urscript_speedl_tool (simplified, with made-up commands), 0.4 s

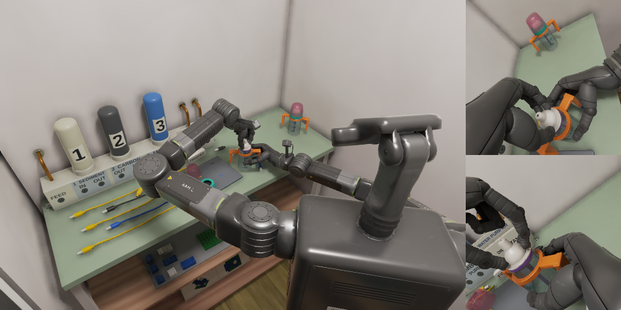R 41 786 912, -95 30 -1, -1 0 100, 50, tips 15 12 124, 21 77 125, 4 77 125, -12 76 121, -28 73 109. L 37 719 909, 1 100 0, -51 0 -86, 24, tips 14 -28 124, 23 -66 125, 6 -67 125, -10 -43 56, -22 -42 51. Base. Camera 1703, -1 65 76, 100 1 0

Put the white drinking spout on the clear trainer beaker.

right: speedl(in_tool([0.000, 0.000, 0.000, 0.00, 0.00, 0.00]), a=5)
right: rq_move(161)
right: set_thumb([0.000, 0.000, 0.000])
right: set_index([0.000, 0.000, 0.000])
right: set_middle([0.000, 0.000, 0.000])
right: set_ring([0.000, 0.000, 0.000])
right: set_little([0.000, 0.000, 0.000])
left: speedl(in_tool([0.000, -0.001, -0.018, 0.00, 0.00, 0.00]), a=5)
left: rq_move(179)
left: set_thumb([-0.001, 0.027, 0.005])
left: set_index([0.002, -0.018, 0.003])
left: set_middle([0.000, -0.017, 0.003])
left: set_ring([0.000, 0.000, 0.000])
left: set_little([0.000, 0.000, 0.000])
set_base([0.000, 0.000, 0.000])
